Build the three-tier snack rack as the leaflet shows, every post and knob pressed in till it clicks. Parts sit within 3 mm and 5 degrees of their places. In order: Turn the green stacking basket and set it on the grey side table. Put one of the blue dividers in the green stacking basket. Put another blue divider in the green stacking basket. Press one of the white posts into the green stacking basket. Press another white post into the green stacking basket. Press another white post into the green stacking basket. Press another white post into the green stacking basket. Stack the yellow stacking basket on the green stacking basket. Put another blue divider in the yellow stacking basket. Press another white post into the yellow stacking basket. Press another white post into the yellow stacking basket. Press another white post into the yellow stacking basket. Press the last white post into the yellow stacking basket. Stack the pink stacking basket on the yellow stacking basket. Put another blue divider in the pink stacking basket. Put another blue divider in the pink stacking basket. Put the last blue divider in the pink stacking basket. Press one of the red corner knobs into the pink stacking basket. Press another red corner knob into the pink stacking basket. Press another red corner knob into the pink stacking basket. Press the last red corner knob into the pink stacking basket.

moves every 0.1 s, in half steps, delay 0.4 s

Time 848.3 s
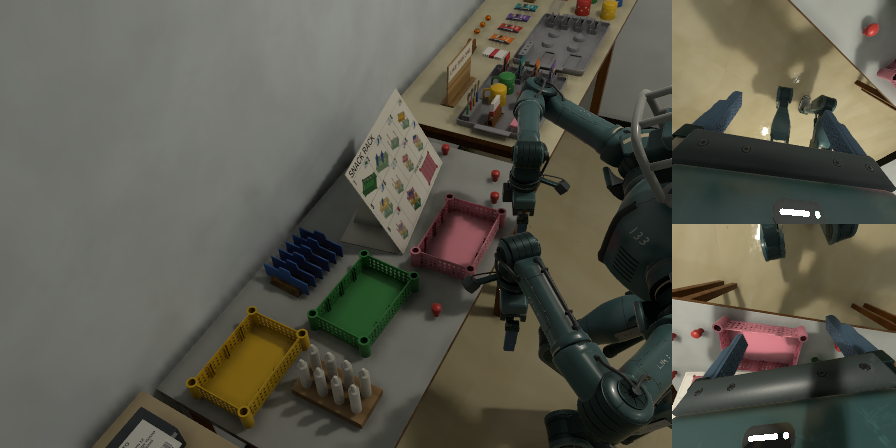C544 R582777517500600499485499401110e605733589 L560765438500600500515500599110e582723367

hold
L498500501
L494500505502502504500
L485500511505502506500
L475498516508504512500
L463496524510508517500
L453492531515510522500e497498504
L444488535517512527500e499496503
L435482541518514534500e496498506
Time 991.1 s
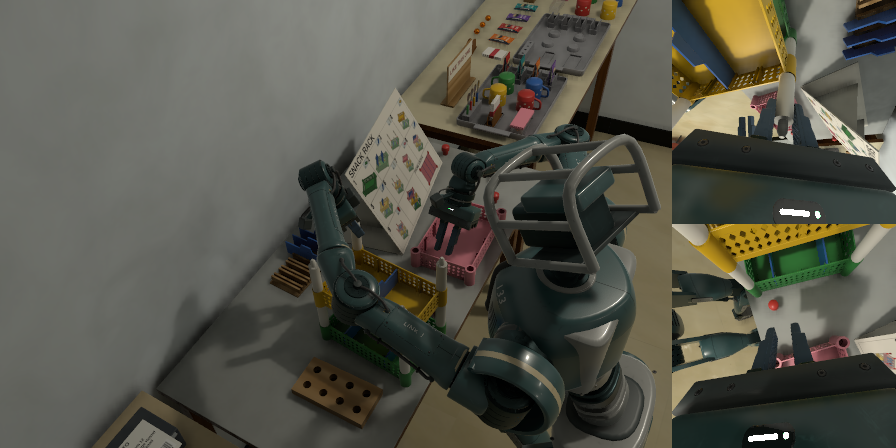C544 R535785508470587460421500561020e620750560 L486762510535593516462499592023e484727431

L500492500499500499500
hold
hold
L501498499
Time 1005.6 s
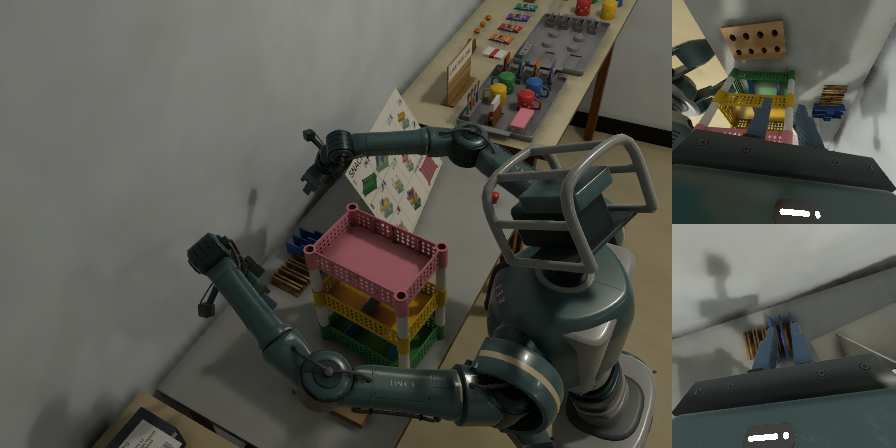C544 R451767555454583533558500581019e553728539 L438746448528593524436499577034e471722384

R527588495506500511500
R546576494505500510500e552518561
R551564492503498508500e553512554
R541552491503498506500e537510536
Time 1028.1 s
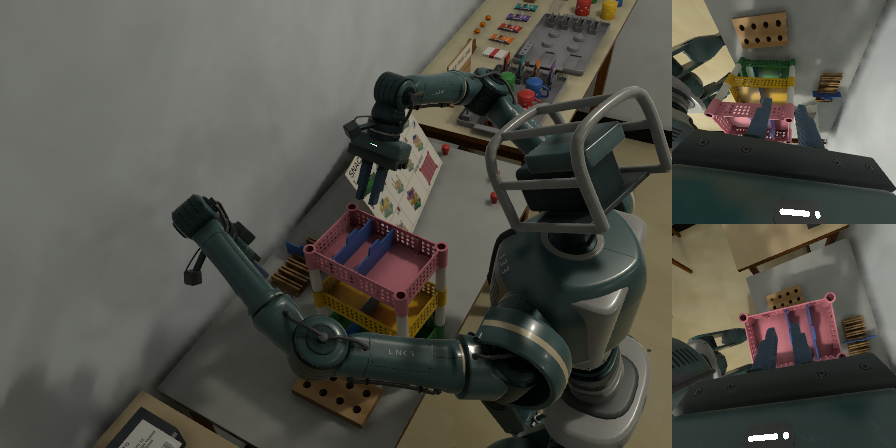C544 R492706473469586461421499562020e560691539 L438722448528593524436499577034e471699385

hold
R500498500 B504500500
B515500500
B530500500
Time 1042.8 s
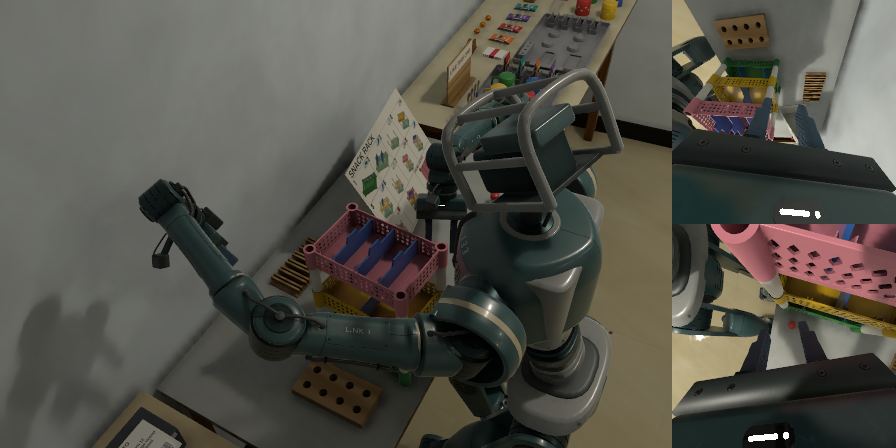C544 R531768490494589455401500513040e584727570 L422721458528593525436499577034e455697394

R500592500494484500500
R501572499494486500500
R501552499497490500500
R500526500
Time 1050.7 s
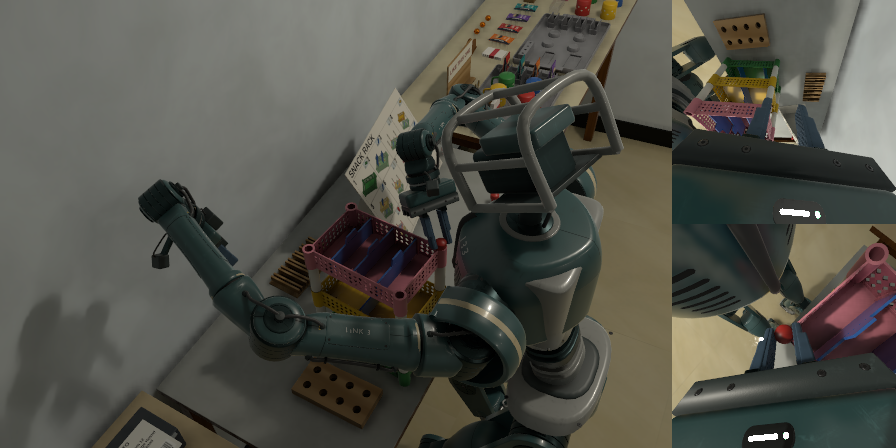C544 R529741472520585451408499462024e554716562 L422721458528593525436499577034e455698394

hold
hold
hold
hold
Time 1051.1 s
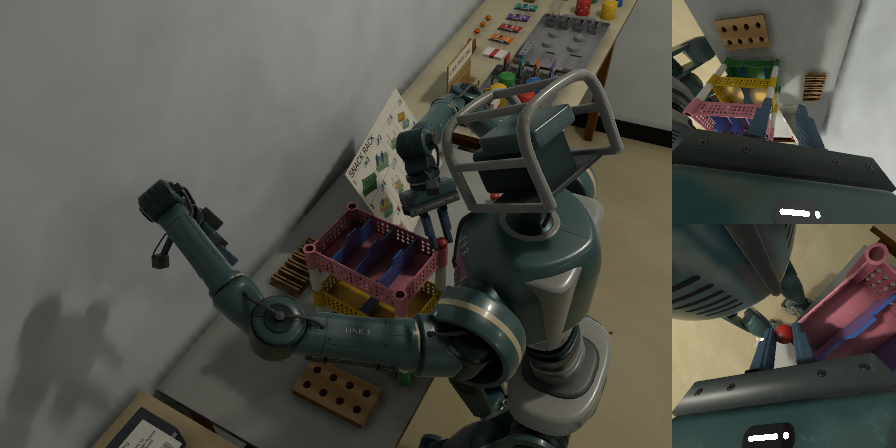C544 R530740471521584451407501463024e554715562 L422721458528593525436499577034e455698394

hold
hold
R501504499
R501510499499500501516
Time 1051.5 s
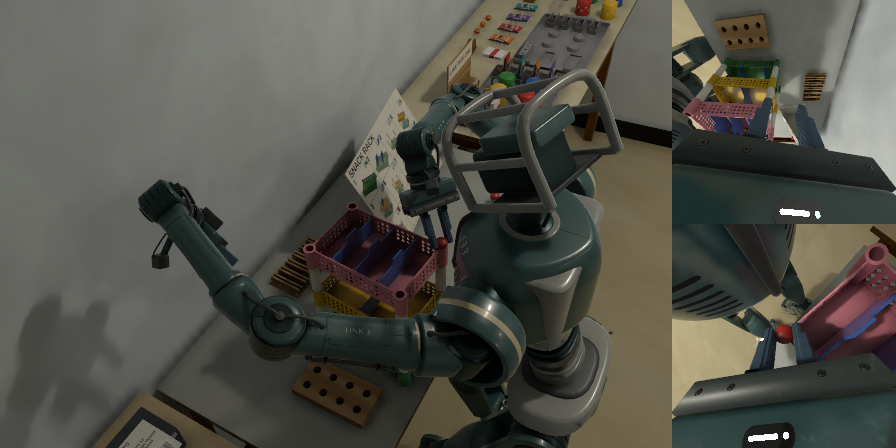C544 R530740471521584451407501463024e554715562 L422721458528593524436499577034e455698394

R500508500
R500504500499500499500
hold
R500496500
R500478500
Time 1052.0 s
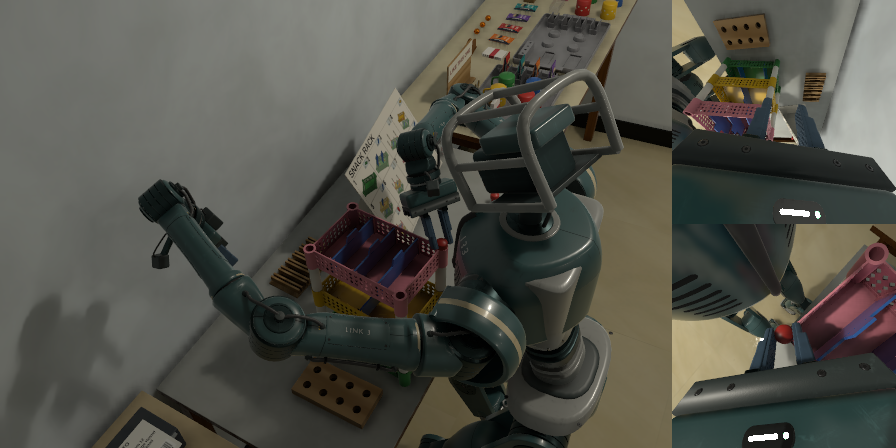C544 R530741471520585451407500463024e554716562 L422721458528593525436499577034e455698394

R499460504500502500500
R495450523501516499500
R491452546503530500500
R488480567501536501500e579492532
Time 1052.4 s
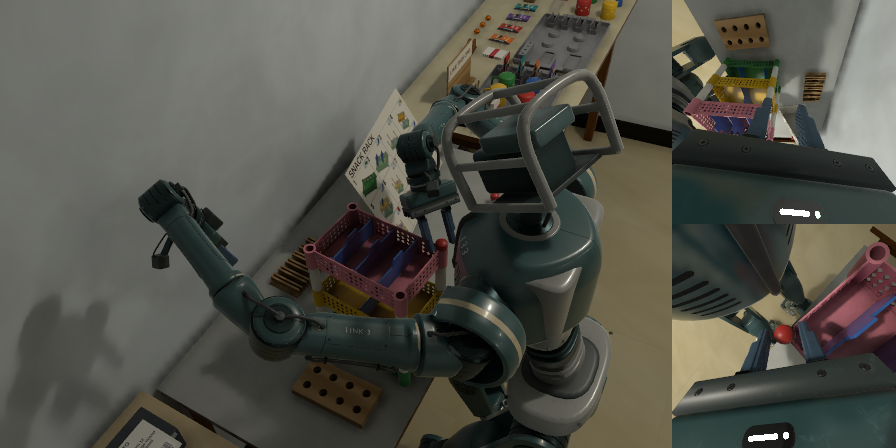C544 R530741471520584450407500463040e554716562 L422721458528593525436499577034e455698394

R487510580501536501500e592510533
R487528583503536500500e592520527
R487534583503536500500e587520517
R486534584503538500500
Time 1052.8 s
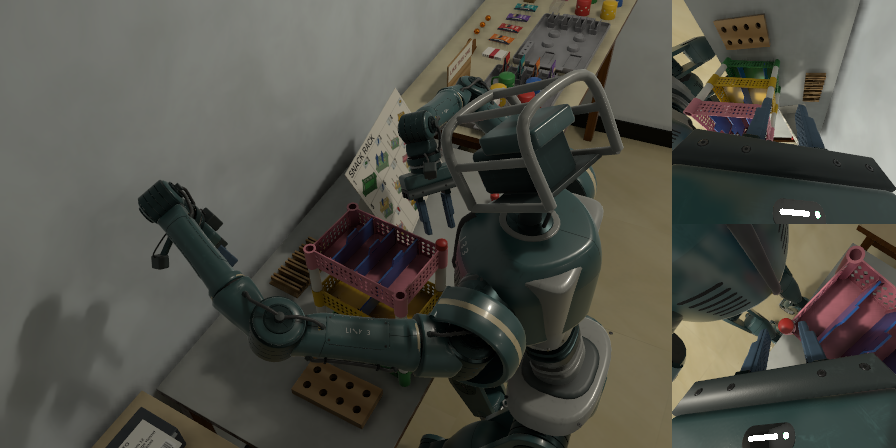C544 R528731476515585449404501474040e559711564 L422721458528593525436499577034e455698394

R486534584503538500500
R486534584504536498500
R484534583504536498500
R485534581503538500500
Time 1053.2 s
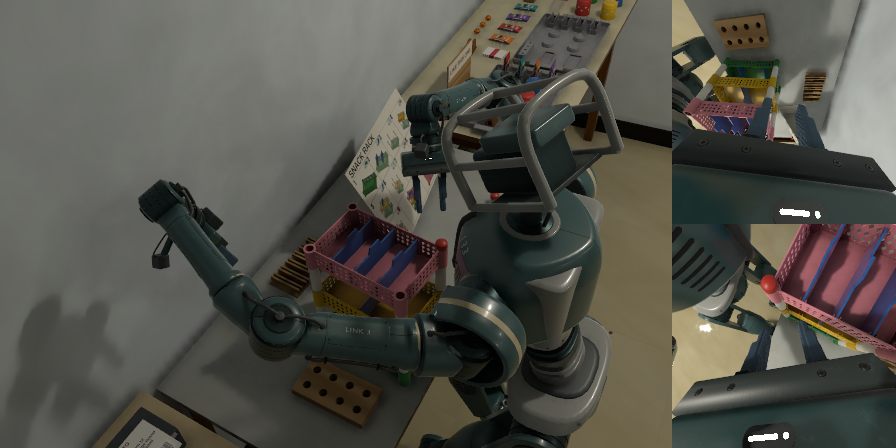C544 R525736495500585448400500501040e579715570 L422721458528593525436499577034e455698394

R486534584503538500500
R487534586503536500500
R486534584503536500500
R487532586503538500500
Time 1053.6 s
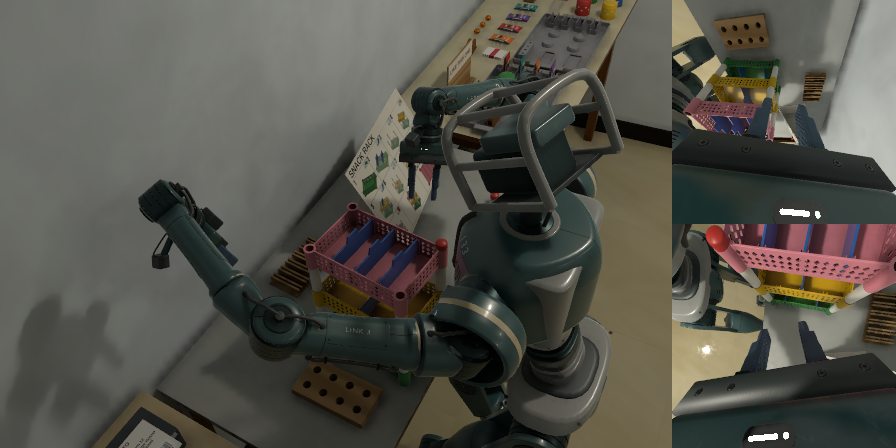C544 R522743513486586452404501529040e595718571 L422721458528593525436499577034e455698394

R487532586503538500500
R487534586503536497500
R488534587503536497500
R494534587501538499500
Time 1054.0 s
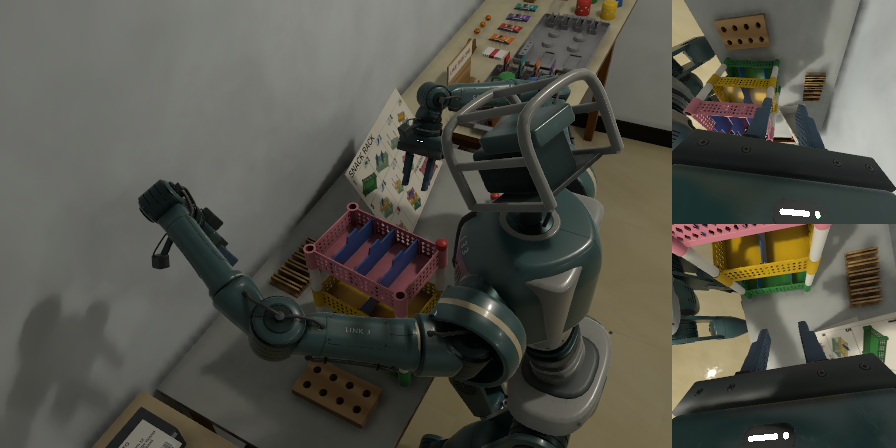C544 R520751532474587459416501555040e607720569 L422721458528593525436499577034e455698394

R501534585503538500500
R507534585501538499500
R514534586501538499500
R521536584503536497500
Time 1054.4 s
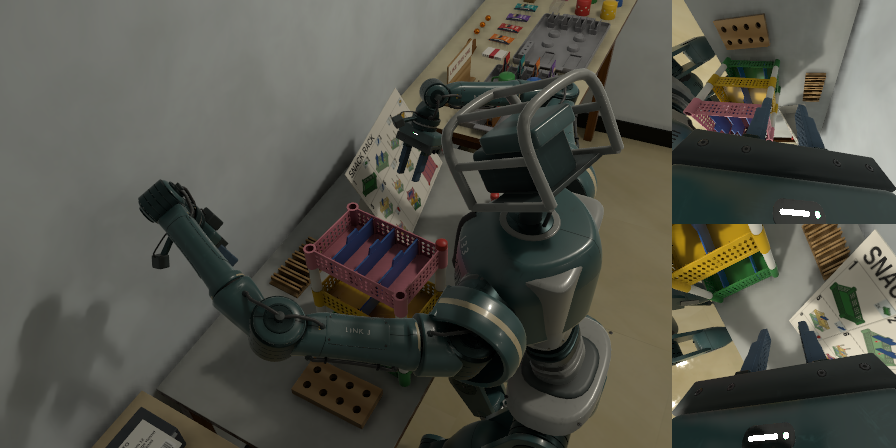C544 R517759551465588469435501576040e611721568 L422721458528593525436499577034e455698394

R528534582503536497500
R532534581501538499500
R533534579501538499500
R533532579501536499500
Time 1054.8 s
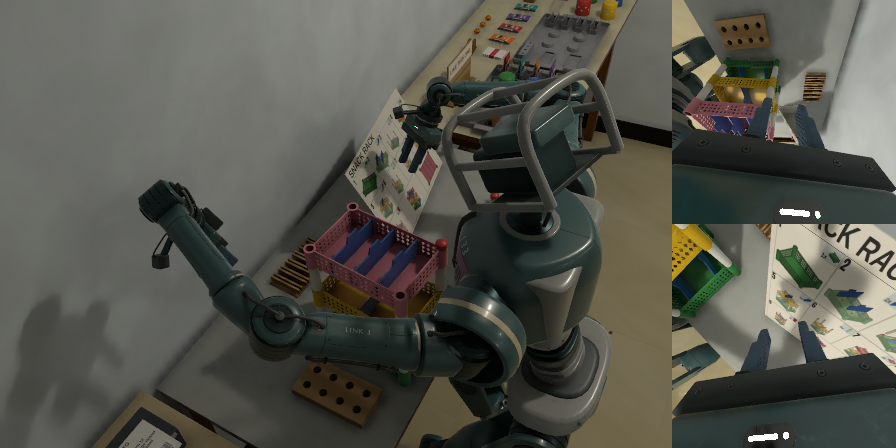C544 R519767570459589481459501591040e616722566 L422721458528593525436499577034e455698394

R535534580500538497500
R535534580500538497500
R535534580500536497500
R535534580501536499500
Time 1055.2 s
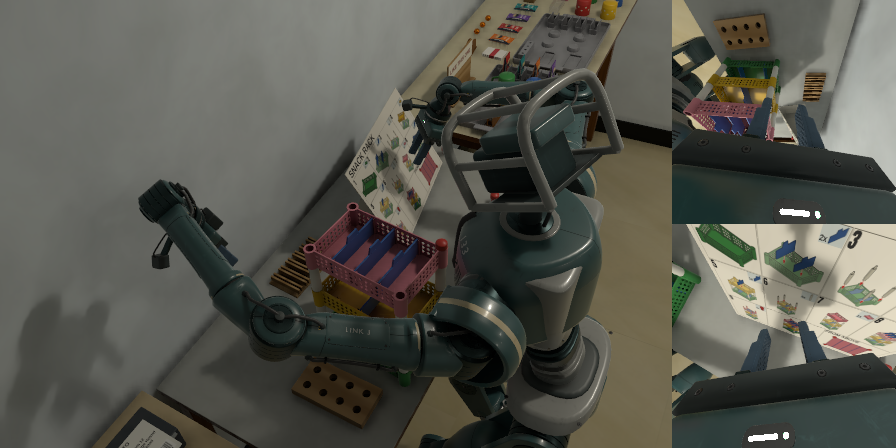C544 R526774588457590494486500599040e620721564 L422721458528593525436499577034e455698394

R536534579500538497500
R536534579500538497500
R536534579500536497500
R536534579500536497500e478504510
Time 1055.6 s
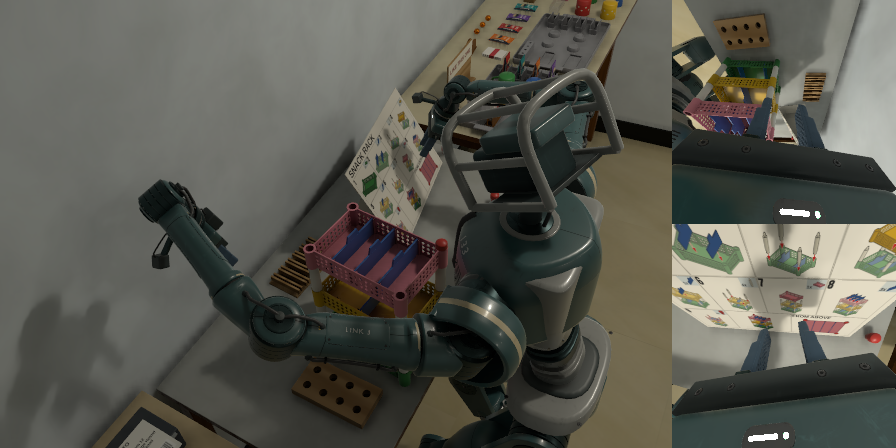C544 R534782606458591505514501599040e621722564 L422721458528593525436499577034e455698394

R538534578500538497500
R536532579500538500500
R538538578499538499500
R534542572500536497500
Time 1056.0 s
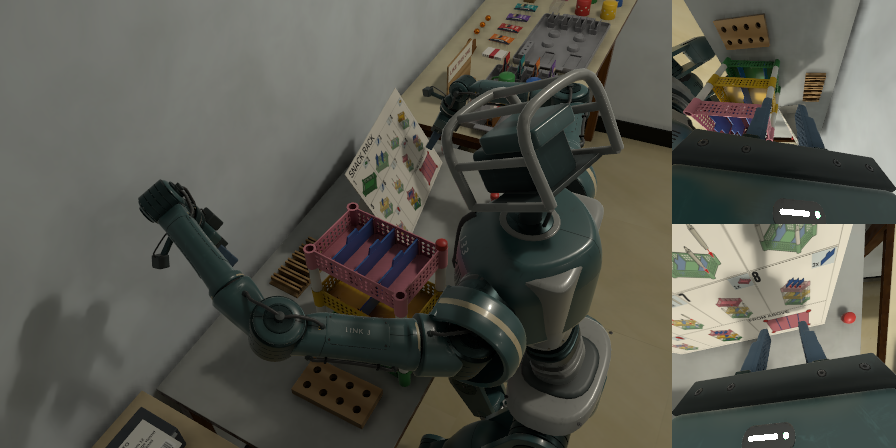C544 R542789623463592516541501591040e618724565 L422721458528593525436499577034e455698394

R530546562500534497500
R523546546499528499500
R512542525499520499500
R503526511501512499500
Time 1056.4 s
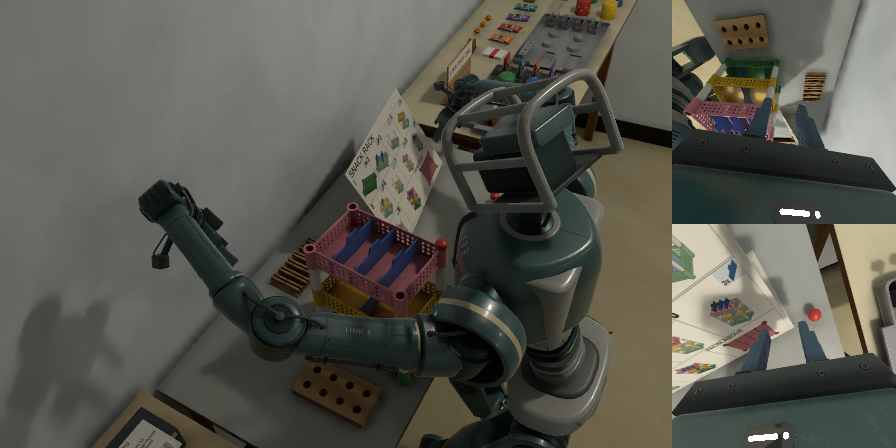C544 R551797641470592525566501576040e610727568 L422721458528593525436499577034e455698394

R500508503
hold
hold
hold
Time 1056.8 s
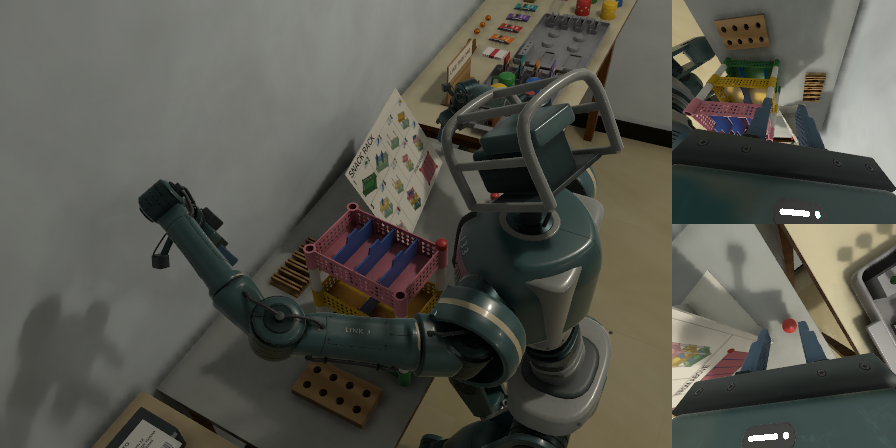C544 R556807651477593529580500560040e599733569 L422721458528593525436499577034e455698394

hold
hold
hold
hold
R499518507
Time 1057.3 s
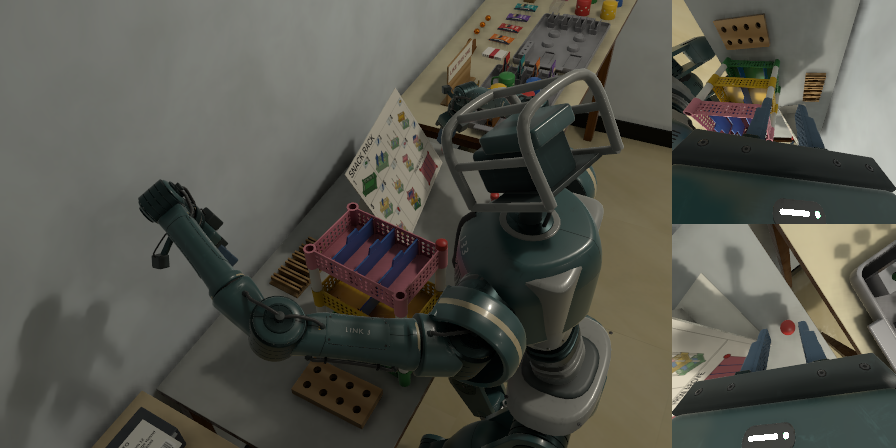C544 R556808651478593531581500559040e598733569 L422721458528593525436499577034e455698394

R498538514
R496550510
R499548501
R500528500
R500510500
hold
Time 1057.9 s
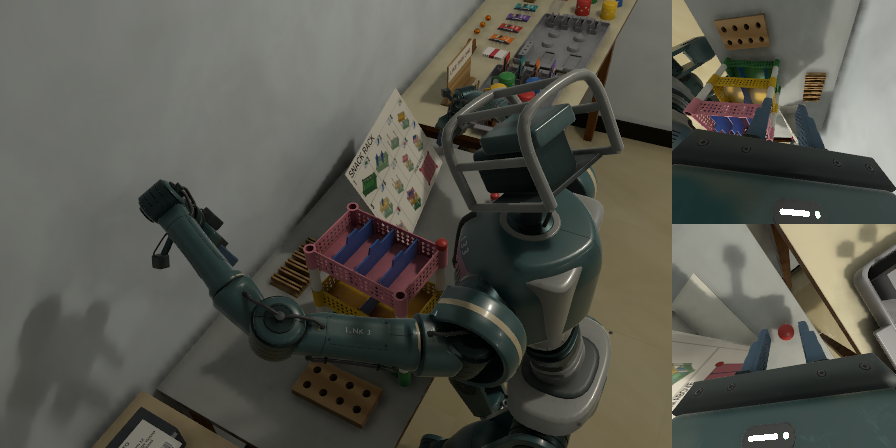C544 R556813653478593530581500559040e593736569 L422721458528593524436499577034e455698394

hold
hold
hold
R500498500499500501460
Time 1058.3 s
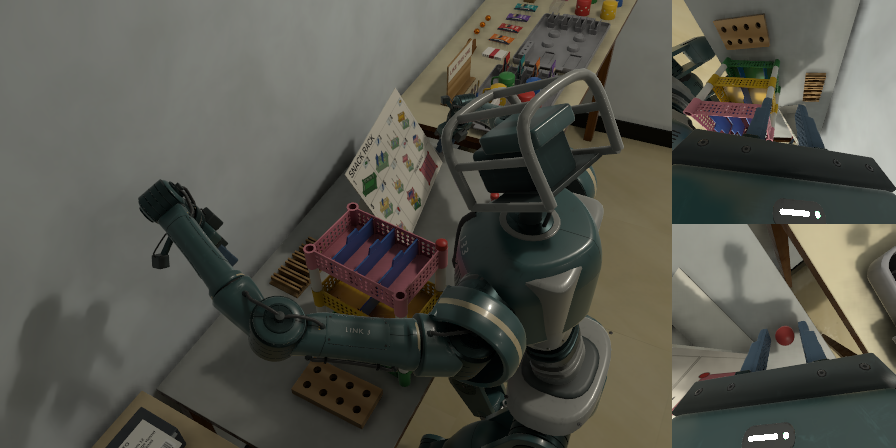C544 R556818653478593531581499559040e587741568 L422721458528593525436499577034e455698394

hold
hold
hold
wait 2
R500494500
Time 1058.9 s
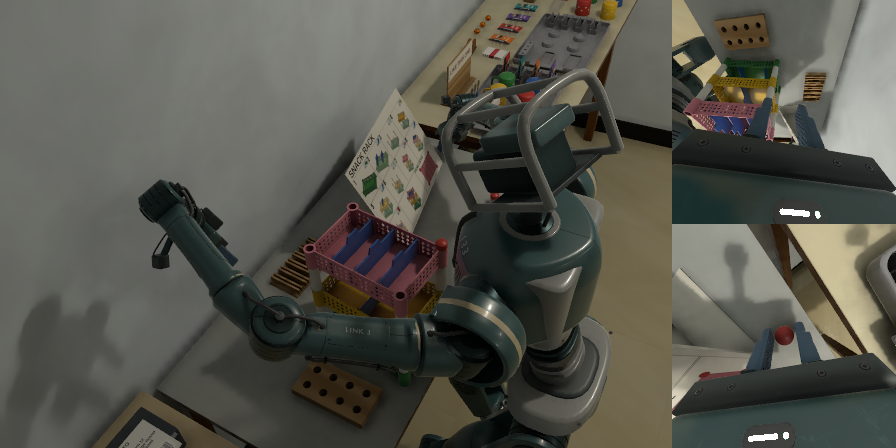C544 R556818653478593530581500559026e587741568 L422721458528593525436499577034e455698394

R500484500
R497462494500494500500
R491438481500486500500
R483426463500480500500
R470428438500474500500
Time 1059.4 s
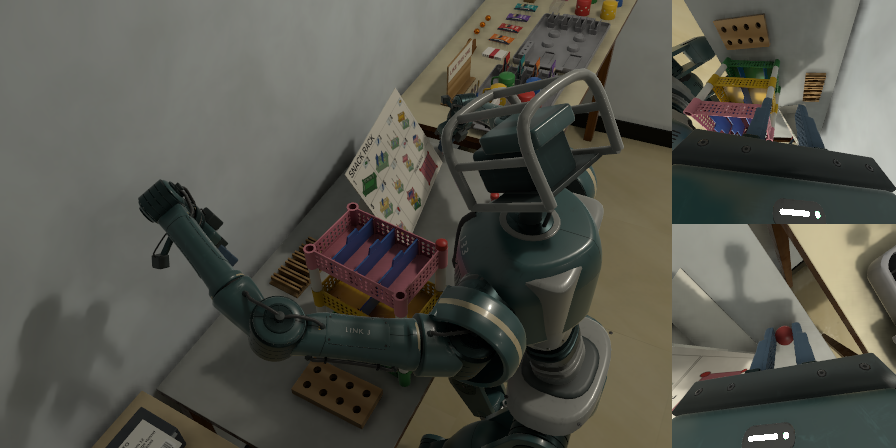C544 R556818653478593530581500559023e587741568 L422721458528593525436499577034e455698394

R461438421500472500500
R456446411500472500500
R453452409500472500500
R453454409500472500500
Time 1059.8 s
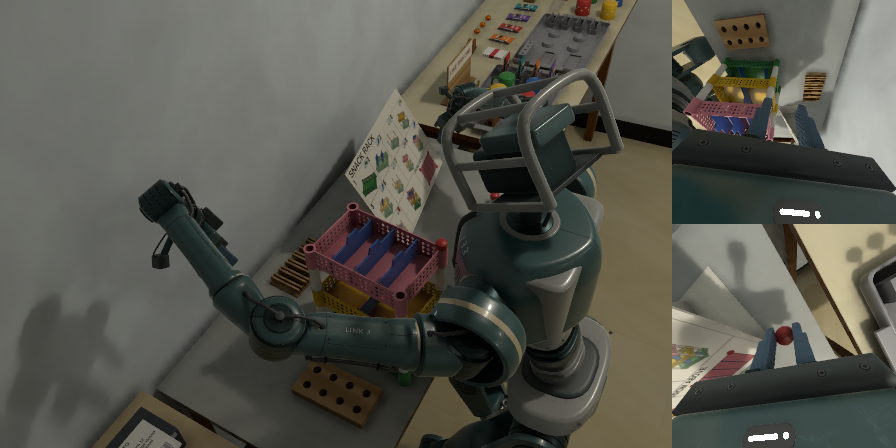C544 R554806649475593528575500566023e600732569 L422721458528593525436499577034e455698394

R453454409497470500500
R453454409497470500500
R452456410500472500500
R453456409500472500500
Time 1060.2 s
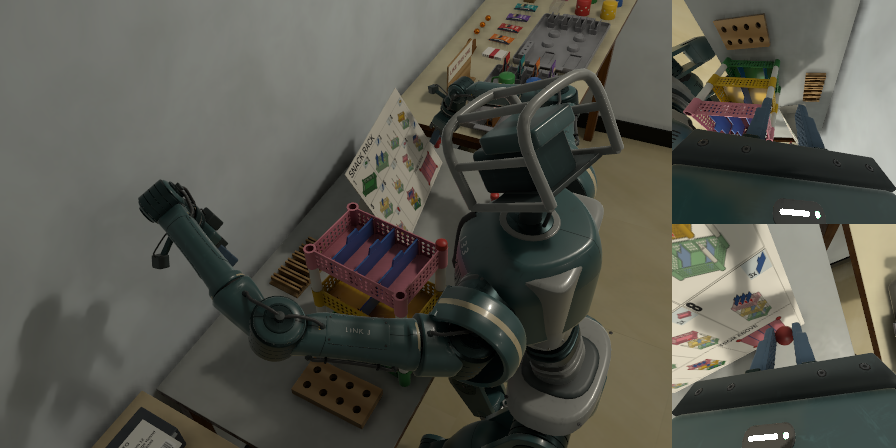C544 R544793631470593523560499580023e614725567 L422721458528593524436499577034e455698394

R453454409497472500500
R455454410497472500500
R455456410500472500500
R455454410500472500500
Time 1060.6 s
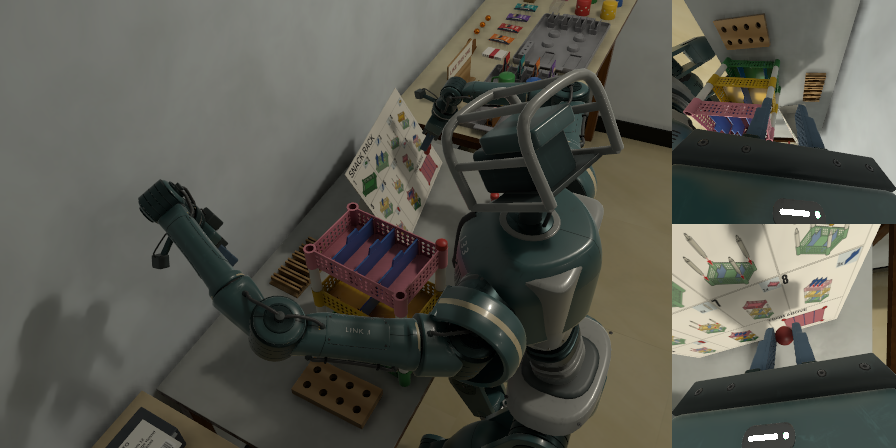C544 R534783611466593516542499591023e618722565 L422721458528593524436499577034e455698394

R455454410500472500500e472494513
R455454410500472500500e467490513
R456456411499472499500
R456456411499472499500
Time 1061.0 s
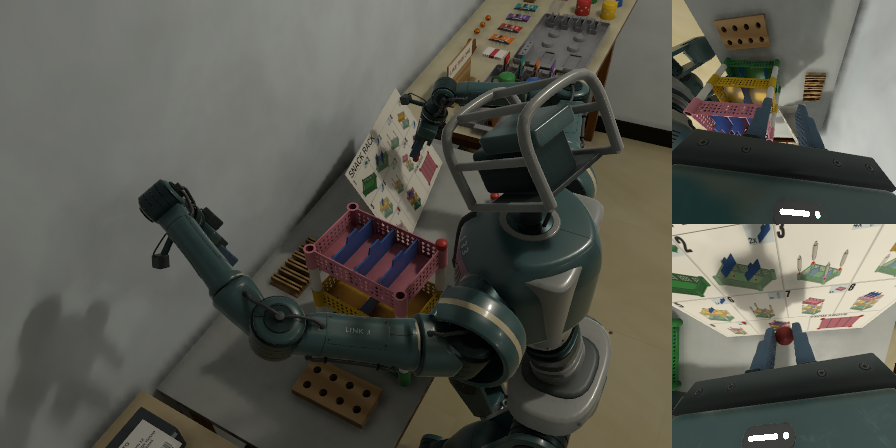C544 R524773591463593509522500598023e617722566 L422721458528593524436499577034e455698394

R456454411500472500500
R458454410500474500500
R458456410499474501500
R456456411499472501500
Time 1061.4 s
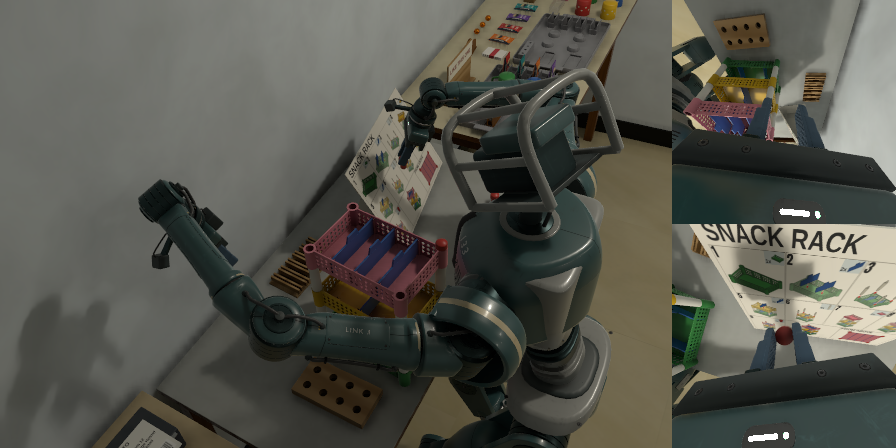C544 R514763571463593501501500600023e610720568 L422721458528593524436499577034e455697394

R456454414500472500500e424478501
R458454413500472500500
R456454411500472500500
R456454411499474499500
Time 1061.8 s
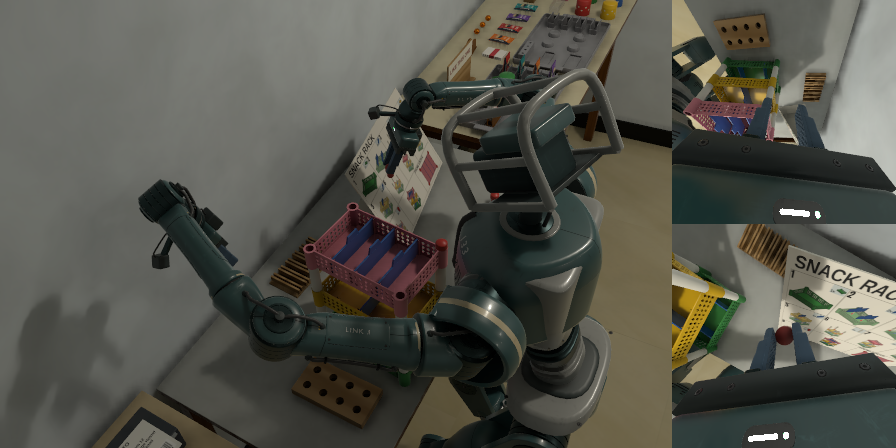C544 R504753551463593493481500598023e597719571 L422721458528593524436499577034e455698394

R459456414500474500500
R461458418499474501500
R466464431499478501500
R473472446500484500500
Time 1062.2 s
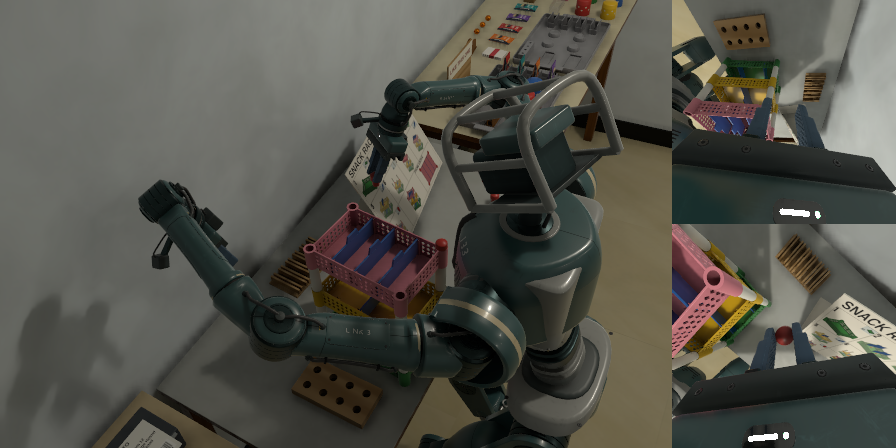C544 R495743532466593485460500592023e579714570 L422721458528593524436499577034e455698394

R483480463500490500500
R492490482
R498498496499498501500
hold
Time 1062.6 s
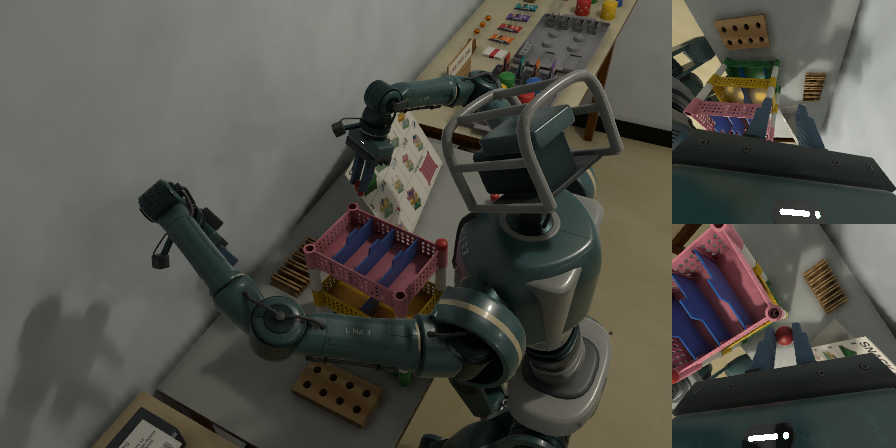C544 R486734514469593479444500583023e562710565 L422721458528593524436499577034e455698394

hold
hold
R493516496
R487530494499500499500
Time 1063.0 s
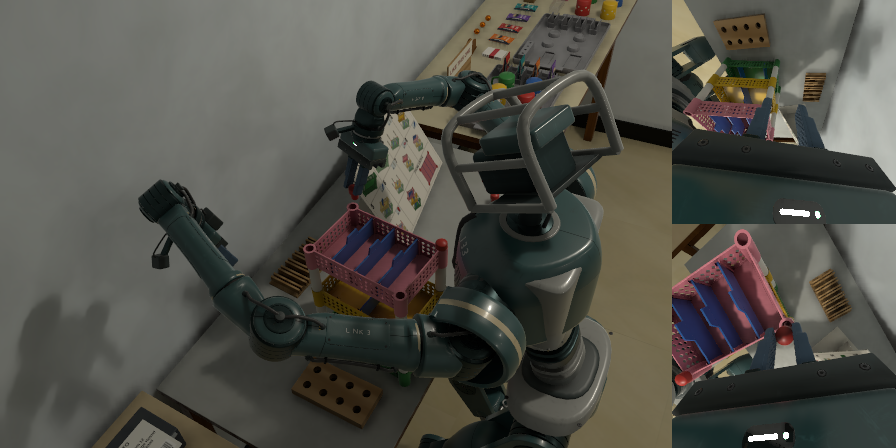C544 R484731509470593477440500580023e557708563 L422721458528593524436499577034e455698394

R488532495
R496524499
R501520499
R500516500
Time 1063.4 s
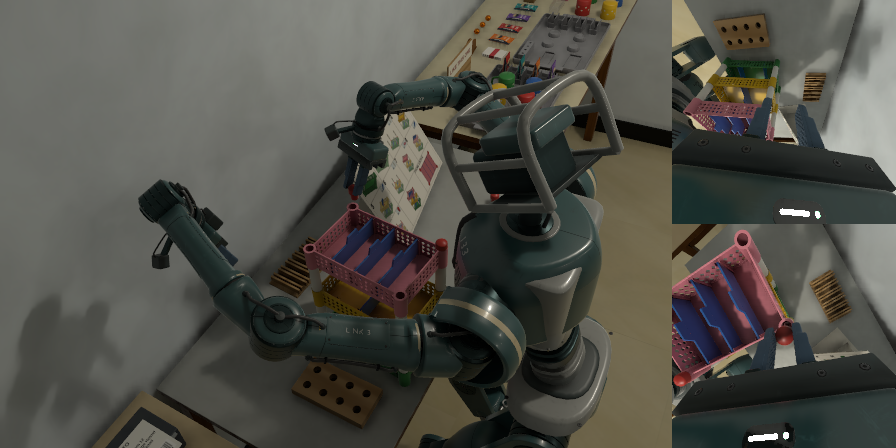C544 R483732509470593477440500580023e557709563 L422721458528593525436499577034e455698394

R499510501
R500504500
hold
hold
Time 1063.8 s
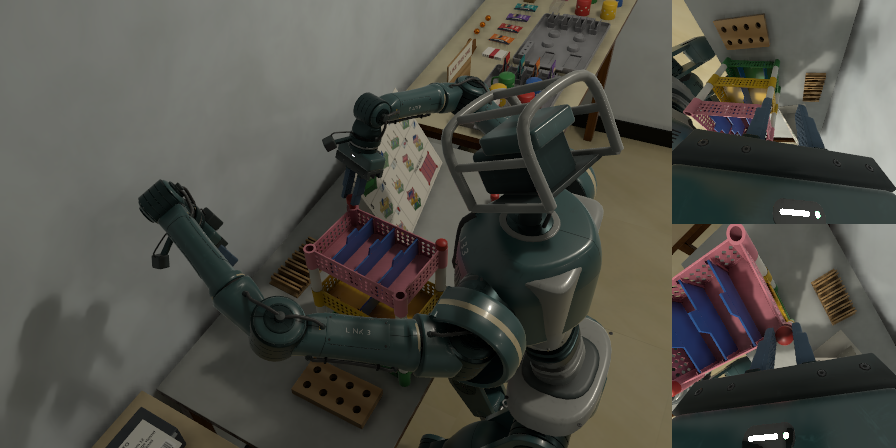C544 R482738508470593476440501580023e556711563 L422721458528593525436499577034e455698394

R500508500
R500518500
R500522500501500499500
R500522500
